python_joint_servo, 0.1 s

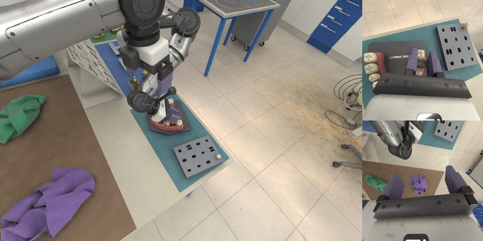R joints 92 12 -78 88 -88 96 -18, 519 39 399, 2 11 -99, 100 8 3, 94. L joints 75 22 -117 99 32 -104 -40, 523 174 110, 54 62 -57, 75 -66 0, 23. Torso joints 441. Base. Camera 761 -172 676, -29 50 -82, 75 65 13
right.servo_j([1.612, 0.208, -1.366, 1.540, -1.534, 1.676, -0.310])
right.gripper.move(0.094)
left.servo_j([1.308, 0.379, -2.035, 1.731, 0.554, -1.814, -0.702])
left.gripper.move(0.023)
torso.move(0.441)
base.move(0.000, 0.000, 0.000)

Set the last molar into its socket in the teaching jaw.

right.servo_j([1.611, 0.208, -1.366, 1.541, -1.534, 1.675, -0.310])
left.servo_j([1.285, 0.370, -2.035, 1.704, 0.544, -1.804, -0.699])
left.gripper.move(0.000)
